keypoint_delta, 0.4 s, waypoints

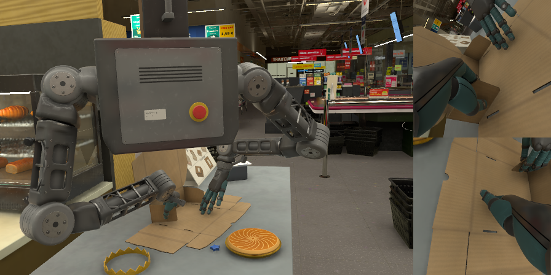R 58 497 1314, 27 94 20, -76 34 -55, 28, tips 56 104 74, 26 141 101, 3 154 101, -17 145 98. L -159 489 1186, -26 92 29, -33 20 -92, 0, tips 11 -39 123, 21 -53 125, 3 -51 126, -12 -55 121. Base. Camera 1344, -1 17 99, 100 4 0

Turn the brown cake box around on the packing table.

R513506495514498482514498498t500500499i501503497m502493508r500499500 L486505529514500514522500510t504486495i500508496m501507496r500500500 B500500500
